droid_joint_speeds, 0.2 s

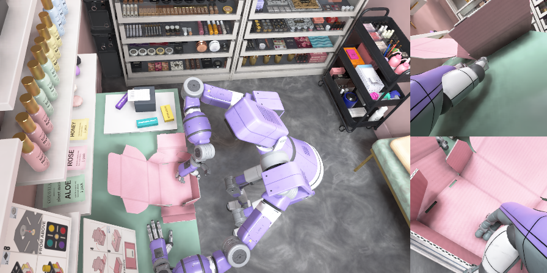R joints 135 25 -107 126 68 -77 109, 418 0 845, -24 6 -97, 97 -4 -24, 57, tips 16 10 124, 21 80 125, 4 84 124, -12 79 122. L joints 87 39 -36 45 108 -90 -89, 588 267 787, 2 -34 -94, -13 93 -34, 40, tips 68 -93 72, 26 -143 97, 4 -153 102, -17 -142 101. Torso joints 320. Base. Camera 566 588 2180, -17 -51 -84, -98 18 8

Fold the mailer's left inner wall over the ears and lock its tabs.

[0.00, 0.00, 0.00, 0.00, 0.00, 0.00, 0.00, 0.40, 0.000, 0.000, 0.000, 0.000, 0.000, 0.000, 0.000, 0.000, 0.000, 0.000, 0.000, 0.000, 0.00, 0.00, 0.00, 0.00, 0.00, 0.00, 0.00, 0.47, 0.060, 0.043, -0.012, 0.000, 0.000, 0.000, 0.000, 0.000, 0.000, 0.000, 0.000, 0.000, 0.000, 0.000, 0.000, 0.00]
